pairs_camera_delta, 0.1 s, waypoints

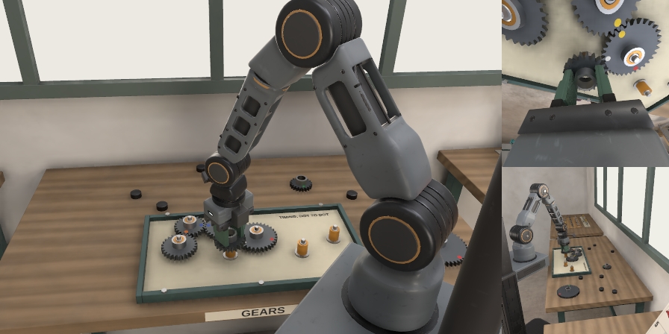R -47 147 990, -1 81 58, 75 -38 54, 32. Base. Camera 710, 2 -86 -51

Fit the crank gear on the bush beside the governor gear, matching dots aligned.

position x=-2 y=+7 z=+4 rotation rx=+1.6 ry=+0.9 rz=-1.1 grip=-32 | base forward=-1 left=+0 turn_left=+0.0
